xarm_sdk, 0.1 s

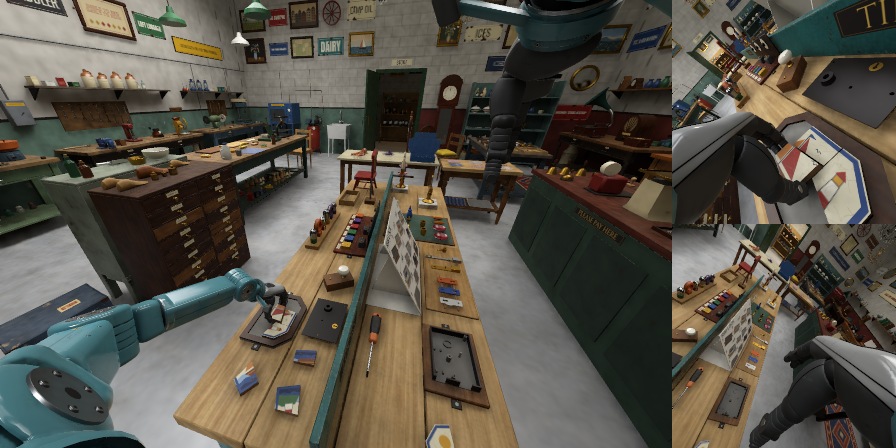R 484 46 589, 0 0 -100, 100 0 0, 96, tips 15 -12 123, 21 106 124, 4 106 125. L 472 523 34, 0 0 -100, -99 -16 0, 53, tips 16 -11 124, 21 -79 125, 4 -79 125. Base. Camera 108 50 663, 74 48 -47, 55 -84 0
right.set_servo_cartesian([483.7, 45.8, 588.6, -180.0, 0.0, 90.0])
right.set_gripper_position(850)
right.move_thumb(15.0, -12.0, 123.1)
right.move_index(21.2, 105.6, 124.3)
right.move_middle(4.0, 106.3, 125.3)
left.set_servo_cartesian([472.1, 523.1, 34.0, 179.8, 0.2, -81.1])
left.set_gripper_position(470)
left.move_thumb(16.0, -10.9, 124.2)
left.move_index(20.7, -78.9, 125.3)
left.move_middle(4.0, -79.0, 125.0)
base.move(0.0, 0.0, 0.0)

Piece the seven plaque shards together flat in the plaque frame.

left.set_servo_cartesian([471.5, 522.2, 28.0, 179.8, 0.2, -81.0])
left.set_gripper_position(337)
left.move_thumb(16.3, -24.9, 123.1)
left.move_index(21.1, -68.9, 124.2)
left.move_middle(4.1, -74.2, 124.1)
